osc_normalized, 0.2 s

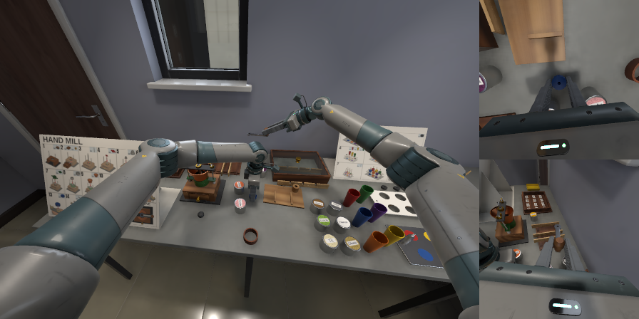R 854 -52 270, 32 76 -57, 92 -39 0, 27. L 656 -6 18, 0 0 -100, -100 2 0, 37. Base. Camera 144 8 640, 78 8 -62, 10 -100 0

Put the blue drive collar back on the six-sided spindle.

[0.000, 0.000, 0.000, 0.000, 0.000, 0.000, 1.00, 0.000, 0.000, 0.222, 0.000, 0.000, 0.000, 0.58, 0.000, 0.000, 0.000]
